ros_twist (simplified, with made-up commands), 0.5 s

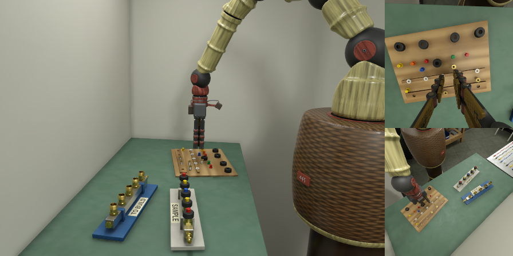R 378 -503 936, -1 0 -100, 26 96 0, 23. Base. Camera 771 769 1333, -27 -93 -24, -96 27 3

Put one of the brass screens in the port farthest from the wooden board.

twist: {linear: {x: -0.021, y: 0.036, z: -0.066}, angular: {x: 0.00, y: 0.00, z: 0.00}}
gripper: {position: 0.023}
cmd_vel: {linear: {x: 0.000, y: 0.000}, angular: {z: 0.000}}
